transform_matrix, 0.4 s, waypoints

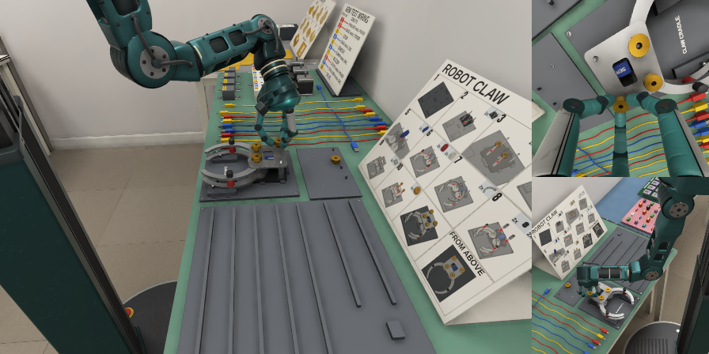R 408 -22 69, 1 0 -100, -4 100 0, 19, tips 0 -18 152, 16 9 152, -15 9 152. Base. Camera 18 -581 446, 43 69 -58, 84 -54 -2
matrix: -0.999 -0.037 0.009 0.408 -0.037 0.999 0.002 -0.022 -0.009 0.002 -1.000 0.069; gripper: 0.019; thumb: 0.000 -0.018 0.152; index: 0.016 0.009 0.152; middle: -0.015 0.009 0.152
base: 0.000 0.000 0.000

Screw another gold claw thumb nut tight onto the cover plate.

matrix: -0.983 0.181 0.005 0.408 0.181 0.983 0.000 -0.023 -0.005 0.001 -1.000 0.069; gripper: 0.021; thumb: 0.000 -0.018 0.151; index: 0.017 0.009 0.152; middle: -0.016 0.009 0.152
